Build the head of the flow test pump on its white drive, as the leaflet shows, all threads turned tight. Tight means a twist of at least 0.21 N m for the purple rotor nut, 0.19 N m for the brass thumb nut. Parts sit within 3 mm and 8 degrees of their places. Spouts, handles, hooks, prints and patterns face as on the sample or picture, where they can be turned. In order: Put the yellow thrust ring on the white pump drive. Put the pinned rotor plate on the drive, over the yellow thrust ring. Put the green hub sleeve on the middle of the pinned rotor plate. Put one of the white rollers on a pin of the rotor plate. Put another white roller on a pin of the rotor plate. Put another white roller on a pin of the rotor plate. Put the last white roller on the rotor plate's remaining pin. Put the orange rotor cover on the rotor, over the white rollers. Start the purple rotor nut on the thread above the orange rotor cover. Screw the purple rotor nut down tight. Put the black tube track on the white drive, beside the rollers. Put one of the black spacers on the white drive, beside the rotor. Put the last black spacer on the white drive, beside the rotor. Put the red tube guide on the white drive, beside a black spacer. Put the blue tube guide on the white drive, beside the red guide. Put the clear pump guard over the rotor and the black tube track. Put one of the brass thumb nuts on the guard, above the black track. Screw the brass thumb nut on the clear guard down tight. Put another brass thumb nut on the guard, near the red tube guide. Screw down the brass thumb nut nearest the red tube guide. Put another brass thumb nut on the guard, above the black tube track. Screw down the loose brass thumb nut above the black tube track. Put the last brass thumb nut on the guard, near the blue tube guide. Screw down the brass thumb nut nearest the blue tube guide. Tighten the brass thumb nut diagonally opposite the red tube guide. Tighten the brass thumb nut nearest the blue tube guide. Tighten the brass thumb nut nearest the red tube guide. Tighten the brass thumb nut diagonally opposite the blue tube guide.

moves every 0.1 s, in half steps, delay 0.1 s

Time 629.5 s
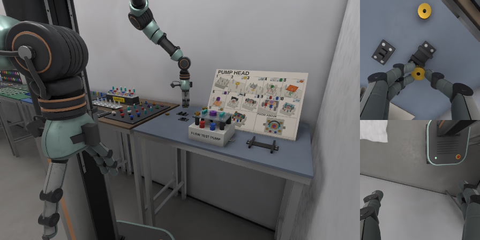C521 R458555314500600500523500597126t500425646i512574647m488574647e382475320 L510572514500600500483500599015t500516645i512484646m488483646e453458516

L539474431500464500500
L537474432500464500500
L538476434500464500500
L538476434498462501500
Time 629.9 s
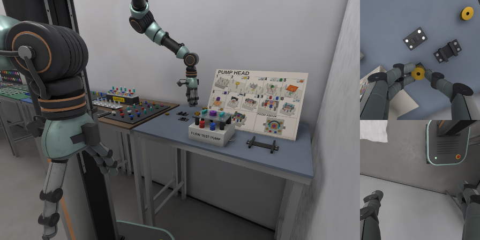C521 R458555314500600500523500597126t500425646i512574647m488574647e382475320 L518567500500600501457500590015t500516645i512484646m488483646e454465512

L536478435498464501500
L537478432500464500500
L538480434500464500500
L538482434500464500500
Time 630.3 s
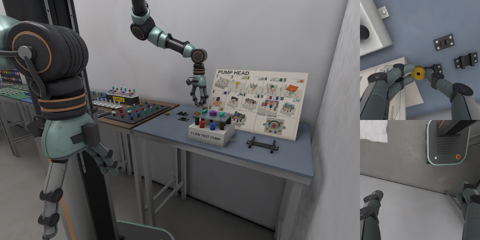C521 R458555314500600500523500597126t500425646i512574647m488574647e382475320 L527562486499600500434500575015t500516645i512484646m488483646e457474504

L536484435500464500500
L536484435500464500500
L537484432500464500500
L537484432502464499500
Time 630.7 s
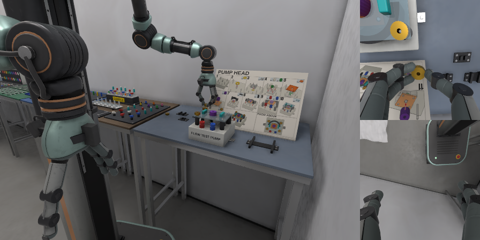C521 R458555314500600500523500597126t500425646i512574647m488574647e382475320 L535559472499600500416500554015t500516645i512484646m488483646e462484491

L538484434502464499500
L538484434499464498500
L538484434499464498500
L536484435500464500500
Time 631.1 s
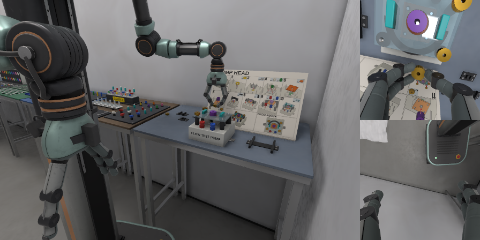C521 R458555314500600500523500597126t500425646i512574647m488574647e382475320 L544556458500600500404500530015t500516645i512484646m488483646e468491475

L535486436500466500500
L536490438500466500500
L524504458500476500500
L511518480500488500500
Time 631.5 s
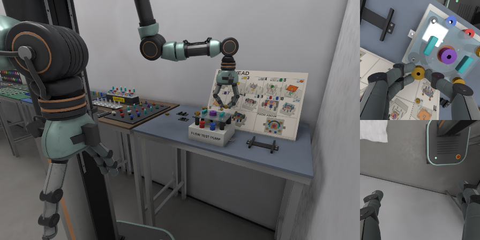C521 R458555314500600500523500597126t500425646i512574647m488574647e382475320 L552554444500600500400500505015t500516645i512484646m488483646e475494461

L503516494
hold
hold
hold
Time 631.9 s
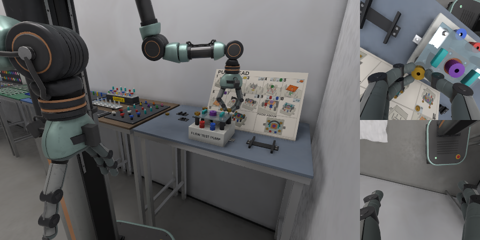C521 R458555314500600500523500597126t500425646i512574647m488574647e382475320 L553557443500600500400500501015t500516645i512484646m488483646e476494460

hold
hold
L497500502
hold
hold
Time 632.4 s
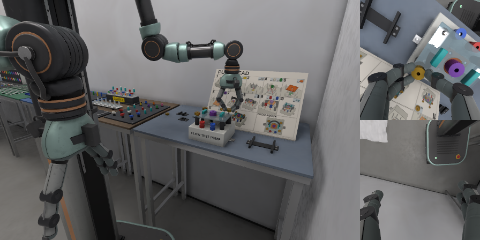C521 R459555314500600500523500597126t500425646i512574647m488574647e382475320 L553557443500600500400500502015t500516645i512484646m488483646e476494460

hold
hold
L498500501
L498502501
L498504501
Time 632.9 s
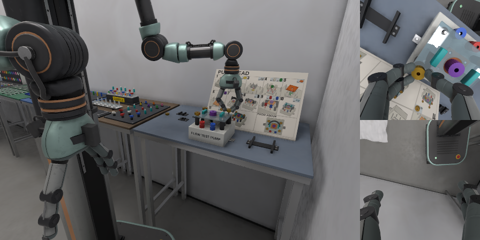C521 R458555314500600500523500597126t500425646i512574647m488574647e382475320 L553557443500600500400500502015t500516645i512484646m488483646e476494460

L498506501
L498506501
hold
hold
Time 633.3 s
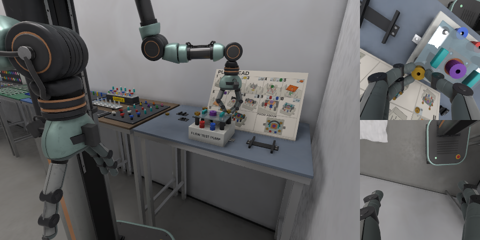C521 R458555314500600500523500597126t500425646i512574647m488574647e382475320 L553558443500600500400500502015t500516645i512484646m488484646e476494460

L498500501500540500500t500487495i500511497m500511496
L498500501500580500500t500485494i500513496m500513495
L499498503500596500500t500484493
L499498503500596500500
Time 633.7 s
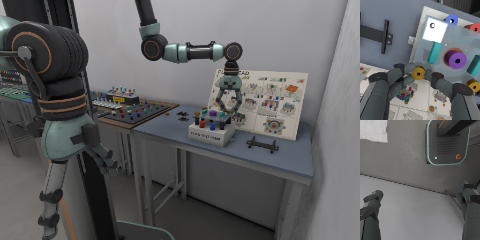C521 R458555314500600500523500597126t500425646i512574647m488574647e382475320 L553558443500600500412500547014t500515645i512485646m488484646e475494460

L501498502500598500500t500486494i500512496m500512496
L501498502500598500500
L501498502500598500500
L500500500500596500500t500490496i500508497m500508497
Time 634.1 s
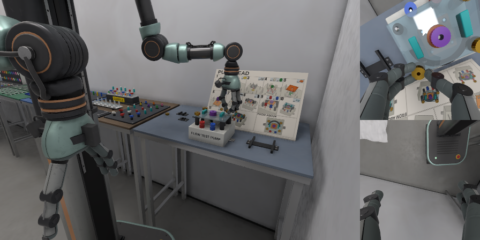C521 R458555314500600500523500597126t500425646i512574647m488574647e382475320 L553558443500600500465500594014t500516645i512485646m488485646e476494460

L500500500500598500500t500497499i500503499m500503499
L500498500500584500500t500501500i500499500m500499500
L500498500500510500500t500502500i500498500m500498500
L497500499500434500500t500503500i500497500m500497500
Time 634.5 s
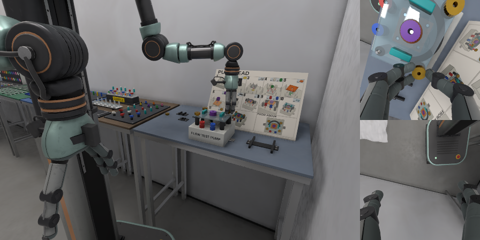C521 R459555314500600500523500597126t500425646i512574647m488574647e382475320 L554558443500600500510500599017t500518645i512484646m488483646e476494460

L497500499500396500500t500503500i500496500m500496500
L497498499500390500500m500498500
L497498499500386500500
L497498499500388500500t500501500i500498500m500499500
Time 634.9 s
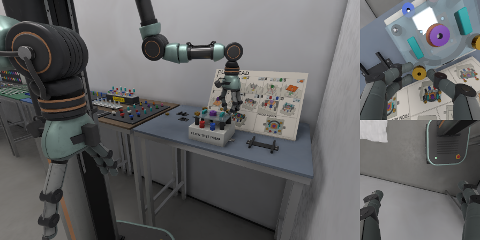C521 R458555314500600500523500597126t500425646i512574647m488574647e382475320 L553558443500600500435500576023t500521645i512480646m488480646e476494460

L497498499500390500500t500501500
L497498499500390500500t500496500i500504500m500503500
L497498499500390500500t500495500
L497498499500406500500t500495500
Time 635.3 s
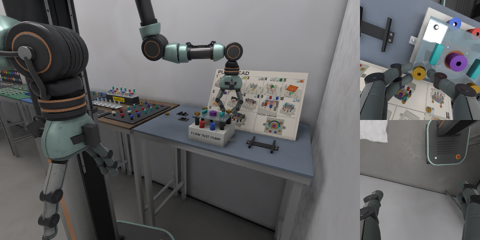C521 R458555314500600500523500597126t500425646i512574647m488574647e382475320 L553558443500600500400500504019t500518645i512482646m488482646e476494460

L498500501500482500500i500504500m500504500
L499500503500564500500t500490496i500507498m500506498
L499498503500604500500t500481491i500514494m500513495
L501498502500610500500t500483492i500512495m500511496
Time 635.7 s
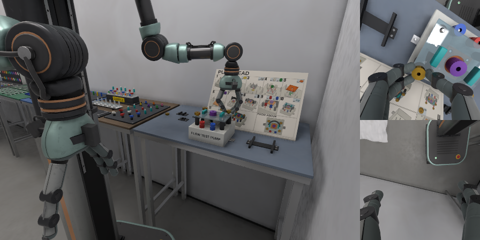C521 R458555314500600500523500597126t500425646i512574647m488574647e382475320 L553558443499600500404499529014t500515645i512485646m488484646e476494460

L501498502499610498500t500487494i500510496m500509497
L501496502499612498500t500488495i500509497
L500498500500610500500t500486494i500510496m500509497
L502498499500612500500t500491497i500507498m500506498
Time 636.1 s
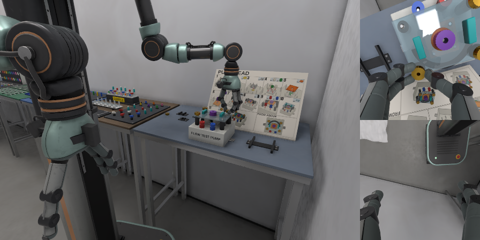C521 R458555314500600500523500597126t500425646i512574647m488574647e382475320 L553558443500600500456500590014t500515645i512485646m488484646e476494460

L502498499500614500500t500497499i500502499m500502499
L502498499500596500500t500501500i500499500m500499500
L499498498500518500500t500502500i500498500m500498500
L497498499500438500500t500503500i500497500m500497500
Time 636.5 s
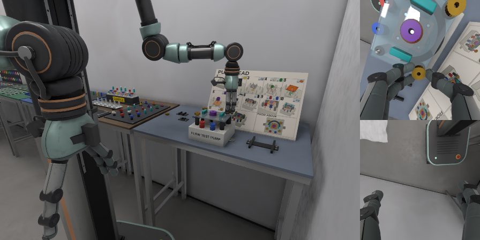C521 R458555314500600500523500597126t500425646i512574647m488574647e382475320 L554558443500600500510500599017t500518645i512483646m488483646e476494460

L496498500500398500500i500497500m500496500
L496498500500388500500m500498500
L496498500500388500500t500501499
L497498499500388500500
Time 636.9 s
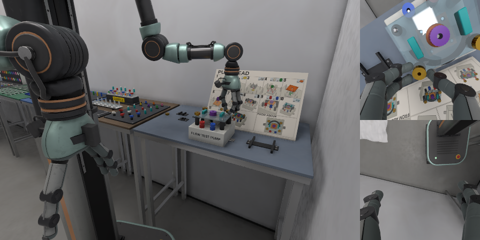C521 R458555314500600500523500597126t500425646i512574647m488574647e382475320 L553558443500600500435500576022t500520645i512480646m488480646e476494460

L497500499500390500500t500502500i500499500m500499500
L497500499500388500500t500497501i500503501m500502501
L497498499500388500500i500504500m500503501
L499498498500404500500t500496500i500505500
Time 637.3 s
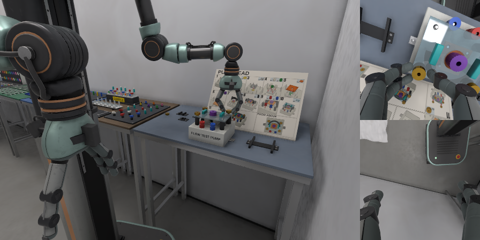C521 R458555314500600500523500597126t500425646i512574647m488574647e382475320 L553558443500600500400500504020t500519646i512482647m488481647e476494460

L498498501500480500500t500499500i500501500m500501500
L499498503500564500500t500491497i500507498m500506498
L499500503500604500500t500485494i500512496m500511496
L499500503500614500500t500488495i500509496m500509497
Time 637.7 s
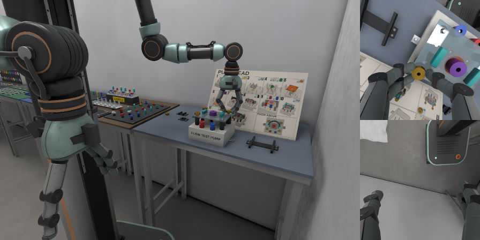C521 R458555314500600500523500597126t500425646i512574647m488574647e382475320 L553558443499600500404500529014t500516645i512485646m488484646e476494460

L501498502500610500500t500488495i500510497m500509497
L501498502500612500500t500489496i500508497m500508497
L501498502499614498500
L501498502499610498500t500492497i500506498m500506498
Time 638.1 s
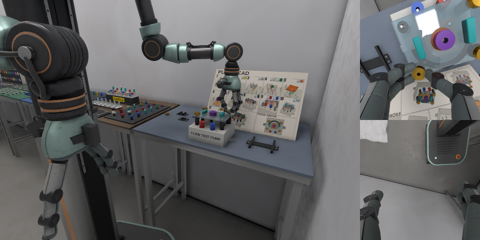C521 R458555314500600500523500597126t500425646i512574647m488574647e382475320 L553558443500600500457500590014t500516645i512485646m488484646e476494460

L502498499500612500500t500497499i500502499m500502499
L502498499500598500500t500501500i500499500m500499500
L500498500500520500500t500502500i500498500m500498500
L498498501500436500500t500503500i500497500m500496500
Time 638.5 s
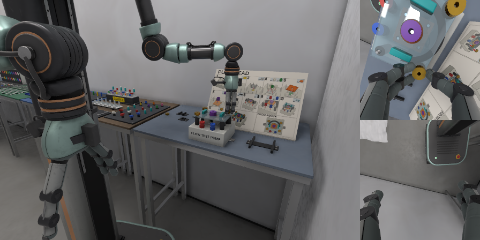C521 R458555314500600500523500597126t500425646i512574647m488574647e382475320 L554558443500600500510500600018t500518645i512483646m488483646e476494460

L496498500500398500500t500503500i500497500m500496500
L496498500500390500500i500497500m500498500
L496500500500390500500m500499500
L497500499500388500500t500501500i500498500m500499500
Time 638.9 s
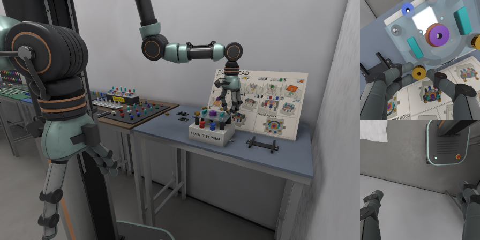C521 R458555314500600500523500597126t500425646i512574647m488574647e382475320 L553558443500600500436500577024t500521645i512480647m488480646e476494460

L497498499500390500500t500501500
L497498499500388500500t500496500i500504500m500503500
L499500498500386500500t500495500i500505500
L499500498500402500500t500495500i500505500m500504500
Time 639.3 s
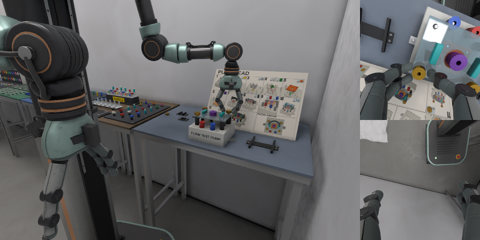C521 R458555314500600500523500597126t500425646i512574647m488574647e382475320 L553558443500600500400500504020t500518645i512482647m488482646e476494460

L498498501500480500500t500499500i500503500m500504500
L498498501500564500500t500491496i500506497m500505498
L499498503500604500500t500482492i500513495m500511496
L499498503500612500500t500481491i500514494m500512495
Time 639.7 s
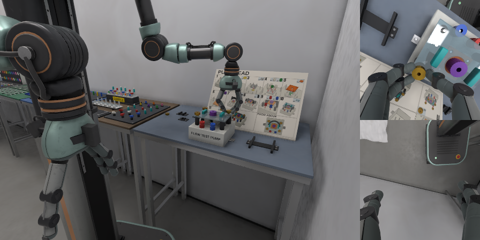C521 R458555314500600500523500597126t500425646i512574647m488574647e382475320 L553559443500600500404500528014t500516645i512485646m488485646e476494460

L501498502500614500500t500488495i500509497m500507497
L501496502500614500500
L500496500500610500500i500508497
L502498499500608500500t500491496i500507497m500506498
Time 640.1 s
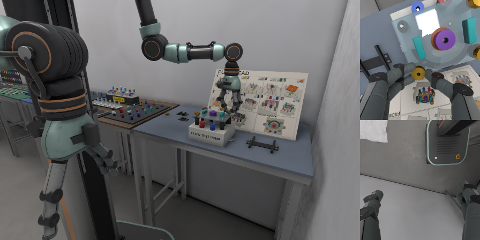C521 R458555314500600500523500597126t500425646i512574647m488574647e382475320 L553559443500600500457499590014t500515645i512485646m488484645e476494460

L502498499500590500500t500497499i500502499m500502499
L500496500500570500500t500501500i500499500m500499500
L500496500500538500500t500502500i500498500m500498500
Lt500503500i500497500m500497500
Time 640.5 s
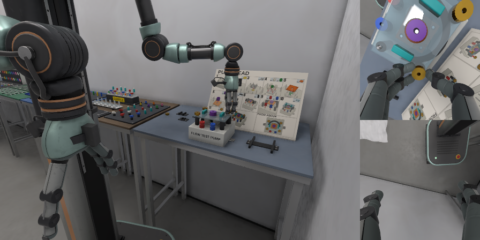C521 R458555314500600500523500597126t500425646i512574647m488574647e382475320 L554558443500600500507500600018t500518645i512483646m488483646e476494460

L498498501500502500500m500497500
Li500498500m500498500
Lt500502500i500498500
L497500499500474500500t500502500m500499500
L497500499500432500500
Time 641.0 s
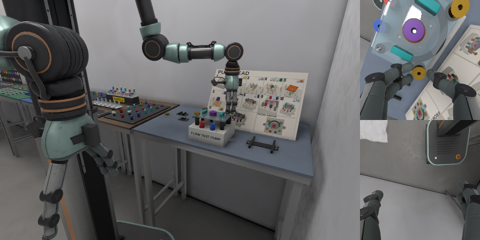C521 R458555314500600500523500597126t500425646i512574647m488574647e382475320 L554558443500600500505500600023t500521645i512480646m488481646e476494460

L497498499500406500500i500499501m500499501
L496498500500400500500m500499501
L496498500499398498500t500501500
L497498499499398498500m500499500
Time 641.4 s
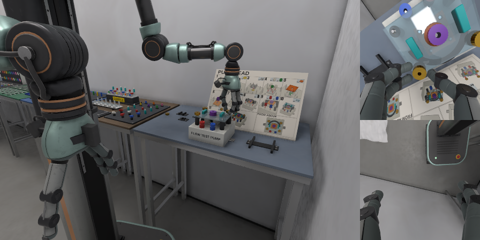C521 R458555314500600500523500597126t500425646i512574647m488574647e382475320 L553558443500600500442500581025t500522645i512479647m488479646e476494460

L497498499500398500500
L497500499500398500500i500502499m500501500
L499500498500398500500t500496500i500506499m500505500
L499498498500398500500i500505500
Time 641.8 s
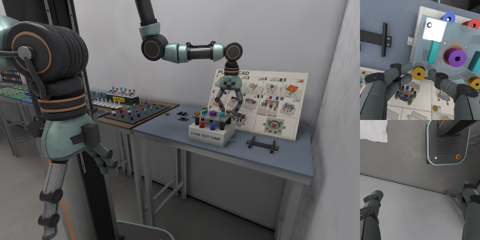C521 R458555314500600500523500597126t500425646i512574647m488574647e382475320 L553558443500600500402500519026t500522645i512480647m488479646e476494460

L498498501500454500500t500496500i500504500m500505500
L498498501500540500500t500496500
L499500503500594500500t500494498i500505498m500505498
L499498503500608500500t500487495i500510496m500510496
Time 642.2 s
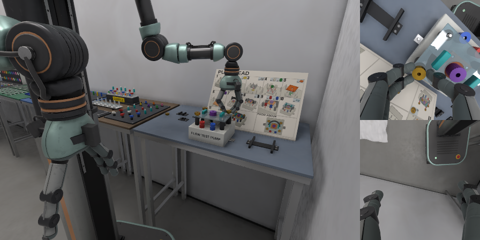C521 R458555314500600500523500597126t500425646i512574647m488574647e382475320 L553558443500600500401500511017t500518645i512484647m488484647e476494460

L499498503500612500500t500485493i500512495m500512495
L499498503500612500500t500487494i500510496m500510496
L501498502500612500500i500511496m500511496
L500498500500612500500t500488496m500510497
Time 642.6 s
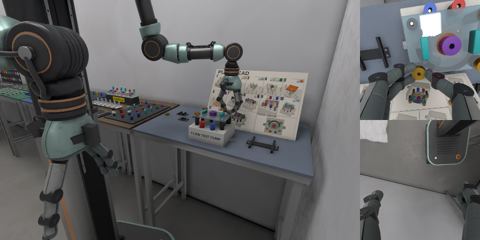C521 R459555314500600500523500597126t500425646i512574647m488574647e382475320 L553559443500600500440500580014t500516644i512485646m488485646e476494460

L500496500500612500500t500494498i500505499m500505499
L500498500500610500500t500500499i500499500m500499500
L500498500500556500500t500501500i500498500m500498500
L498498501500466500500t500502500i500497500m500497500
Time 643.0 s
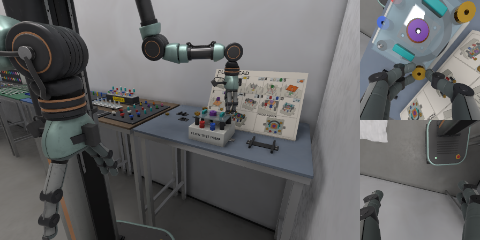C521 R458555314500600500523500597126t500425646i512574647m488574647e382475320 L554558443500600500515500599016t500518645i512484646m488484646e476494460

L496498500500406500500t500502500i500497500m500497500
L496498500500388500500
L497498499500390500500
L497498499500390500500
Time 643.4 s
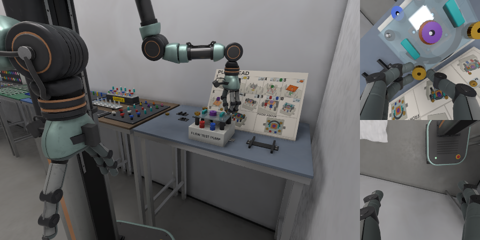C521 R458555314500600500523500597126t500425646i512574647m488574647e382475320 L553558443500600500451500587022t500520645i512481646m488481646e476494460

L497498499500388500500t500501500i500499500m500498500
L497500499500388500500t500501501i500500501m500500501
L497500499500390500500t500497501i500504501m500504501
L499498498500392500500i500505500m500505500
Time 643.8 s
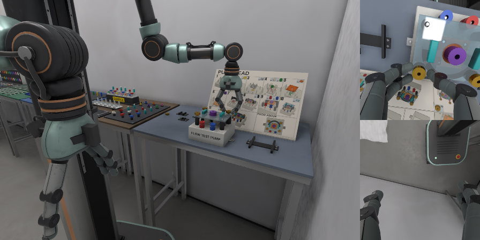C521 R458555314500600500523500597126t500425646i512574647m488574647e382475320 L553558443499600500403499523023t500521645i512480647m488480647e476494460

L499498498500446500500t500498500i500501500m500501500
L498498501500536500500t500494498i500505498m500506498
L499498503499592498500t500489495i500509496m500510496
L499498503499608498500t500489495
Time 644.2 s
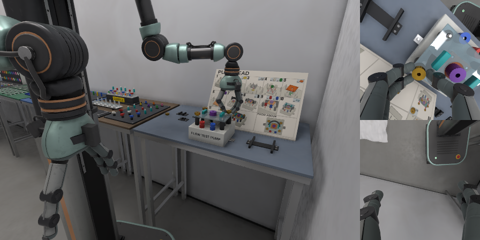C521 R458555314500600500523500597126t500425646i512574647m488574647e382475320 L553558443499600500401499511016t500517645i512484646m488484647e476494460

L499498503500610500500t500491497i500507498
L499498503500610500500t500490496i500508498
L501498502500614500500t500489496m500509497
L501498502500614500500
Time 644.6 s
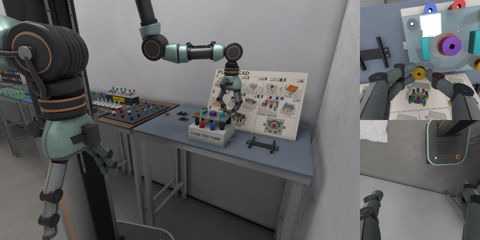C521 R458555314500600500523500597126t500425646i512574647m488574647e382475320 L553559443500600500440500580014t500516645i512485646m488485646e476494460

L501498502500614500500t500495498i500504499m500504499
L500498500500610500500t500501500i500499500m500499500
L500498500500554500500t500502500i500498500m500498500
L498498501500464500500t500503500i500497500m500497500
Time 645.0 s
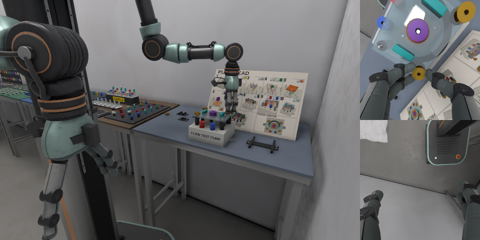C521 R458555314500600500523500597126t500425646i512574647m488574647e382475320 L554558443500600500515500599017t500518645i512484647m488484647e476494460

L496498500500408500500t500503500i500497500m500496500
L496498500502390499500
L497498499500388500500t500501500
L497498499499390498500t500501500i500498500m500498500
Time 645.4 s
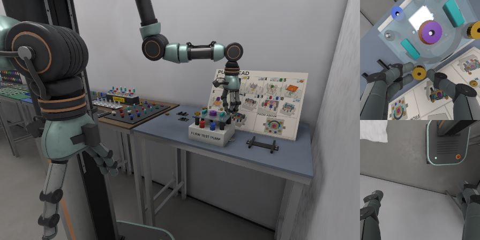C521 R458555314500600500523500597126t500425646i512574647m488574647e382475320 L553558443500600500451499587023t500521645i512481647m488480646e476494460

L497500499500388500500i500498500
L497500499500386500500i500501500m500501500
L499498498500390500500t500496500i500505500m500505500
L499498498500392500500
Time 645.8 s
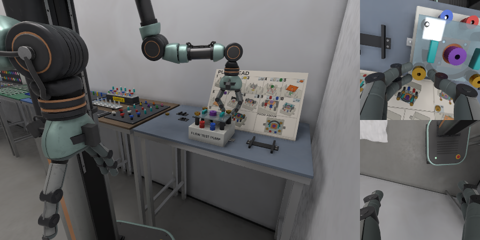C521 R458555314500600500523500597126t500425646i512574647m488574647e382475320 L553558443500600500402500522024t500521645i512480647m488480647e476494460

L497498499500448500500i500504500m500505500
L498498501500536500500t500501500i500501500m500501500
L499500503500592500500t500490496i500508497m500507497
L499500503500610500500t500482492i500515494m500514494
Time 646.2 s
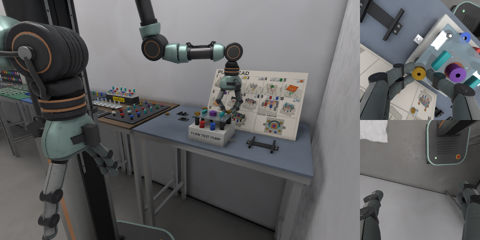C521 R458555314500600500523500597126t500425646i512574647m488574647e382475320 L553558443500600500401500510018t500519645i512484647m488483647e476494460

L499498503500612500500t500479490i500517492m500516493
L499498503500612500500t500484493i500513495m500512495
L501496502500612500500t500484493i500513495m500513495
L501496502500612500500
